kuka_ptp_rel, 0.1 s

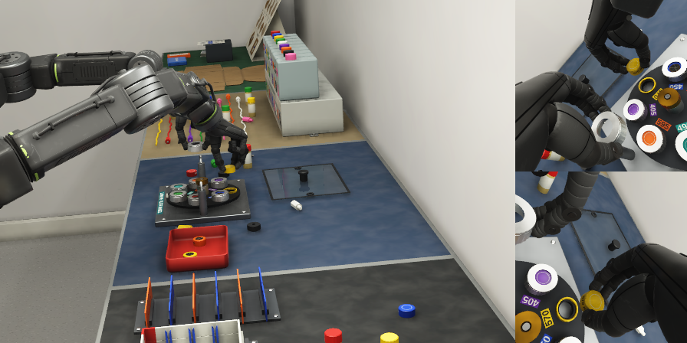R joints 108 4 -118 62 87 -53 59, 671 18 84, 0 0 -100, 100 9 0, 19, tips 13 22 104, 20 54 105, 5 54 104, -8 36 47, -18 35 42. L joints 103 33 -102 74 101 -52 1, 652 121 115, 0 0 -100, -78 63 0, 29, tips 13 -18 105, 20 -59 105, 5 -59 105, -8 -36 47, -19 -35 42. Torso joints 625. Base. Camera -232 -1489 604, 52 80 -29, 83 -56 -7

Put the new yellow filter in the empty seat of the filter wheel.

R: PTP_REL {A1 -0.92, A2 -0.17, A3 -0.19, A4 -0.13, A5 -0.79, A6 0.58, A7 0.36}
R: GRIP(3.5)
L: PTP_REL {A1 0.03, A2 0.01, A3 -0.01, A4 0.06, A5 -0.03, A6 0.00, A7 0.06}
L: GRIP(13.5)
